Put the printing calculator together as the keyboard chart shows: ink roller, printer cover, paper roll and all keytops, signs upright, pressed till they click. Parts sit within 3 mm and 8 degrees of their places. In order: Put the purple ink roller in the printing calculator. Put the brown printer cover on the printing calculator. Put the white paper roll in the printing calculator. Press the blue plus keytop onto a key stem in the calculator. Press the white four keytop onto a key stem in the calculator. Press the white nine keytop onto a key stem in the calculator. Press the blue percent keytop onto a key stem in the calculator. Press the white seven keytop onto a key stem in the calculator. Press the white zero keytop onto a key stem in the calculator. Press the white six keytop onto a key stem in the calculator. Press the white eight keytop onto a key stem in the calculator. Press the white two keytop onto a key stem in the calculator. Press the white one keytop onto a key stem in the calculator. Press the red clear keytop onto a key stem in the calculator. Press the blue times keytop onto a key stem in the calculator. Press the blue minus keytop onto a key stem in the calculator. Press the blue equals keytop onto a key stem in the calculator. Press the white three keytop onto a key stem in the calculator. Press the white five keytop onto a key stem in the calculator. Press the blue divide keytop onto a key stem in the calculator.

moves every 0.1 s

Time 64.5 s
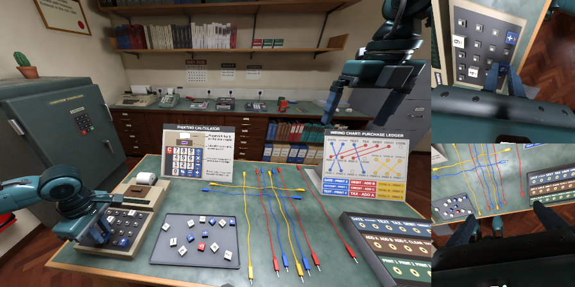C531 R583536332500600500600500492110e611501266 L418614307500600500490500400019e368546254

L493502500
hold
hold
L501504500
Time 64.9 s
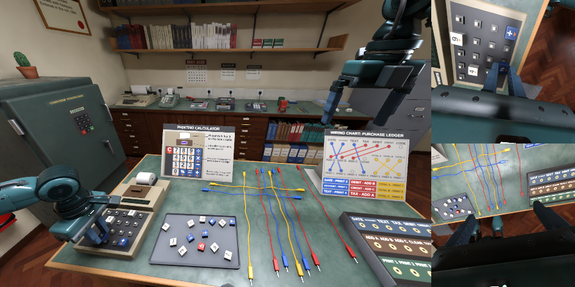C531 R583536332500600500600500492110e611501266 L417614307500600500489500401019e368546252

L501508500
L500509500
L500509500
L500510500
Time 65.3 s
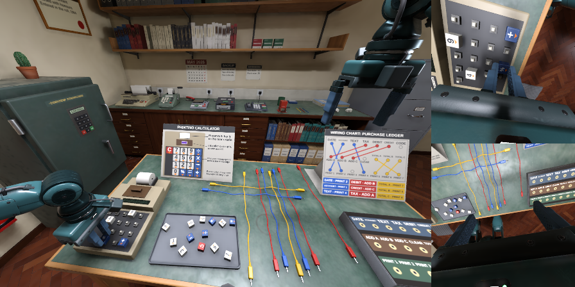C531 R583536332500600500600500492110e611501266 L417618307500600500489500401019e368547253

L500511500
L500509500
hold
hold
L500504500
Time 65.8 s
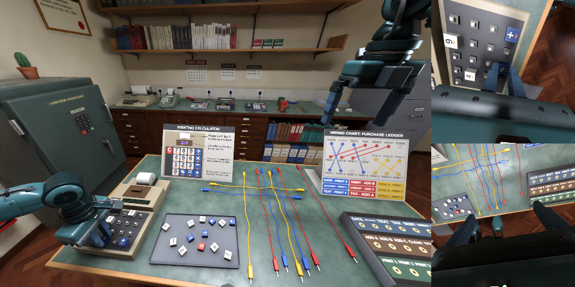C531 R583536332500600500600500492110e610501266 L417619308500600501489501401019e368547254

L500501500499500499510
L500500500500500500505
L500498500500500500500
L501492500
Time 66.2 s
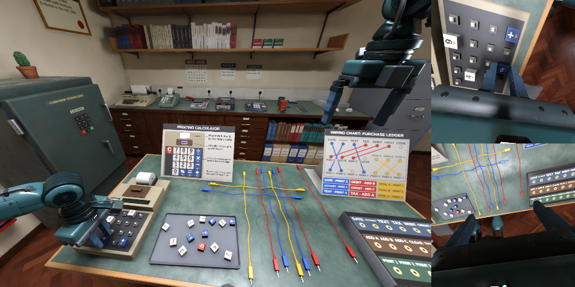C531 R583536332500600500600500492110e611501266 L417619307500600500489500401024e368547253

L503486500500500500503
L517489499500501500500
L534495498500502500500
Re499500500 L550500497500503500500e513496543
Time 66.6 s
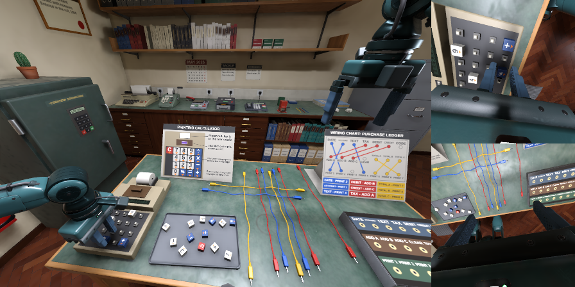C531 R583536332500600500600500492110e611501266 L424615307500600500488500401027e369546258

L560500496500504500500e519494554
L565500496500505500500e530494563
L566500495500504500500e538497564
L565500495500504499500e545498560
